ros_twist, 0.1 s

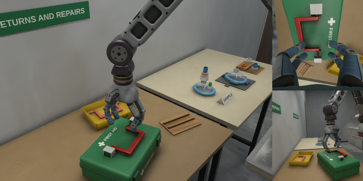R 712 321 146, -1 1 -100, 95 30 -1, 64, tips 18 -40 147, 18 40 146, -18 39 147, -18 -39 146. Camera 234 759 627, 61 -63 -49, -72 -70 0

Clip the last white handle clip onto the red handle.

twist: {linear: {x: 0.070, y: -0.206, z: -0.017}, angular: {x: 0.00, y: 0.00, z: 0.00}}
gripper: {position: 0.065}
thumb: {thumb_x: 0.000, thumb_y: 0.000, thumb_z: 0.000}
index: {index_x: 0.000, index_y: 0.000, index_z: 0.000}
middle: {middle_x: 0.000, middle_y: 0.000, middle_z: 0.000}
ring: {ring_x: 0.000, ring_y: 0.000, ring_z: 0.000}
